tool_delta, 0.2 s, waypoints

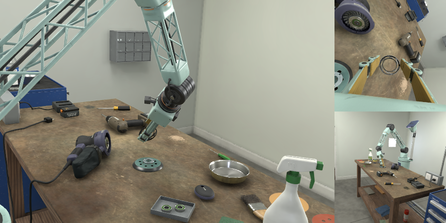R -63 488 1382, -36 69 63, 30 -56 77, 81. Base. Camera 579, 1 28 96, 100 -5 0

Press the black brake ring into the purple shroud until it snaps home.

R509494490504509465494 B500500500
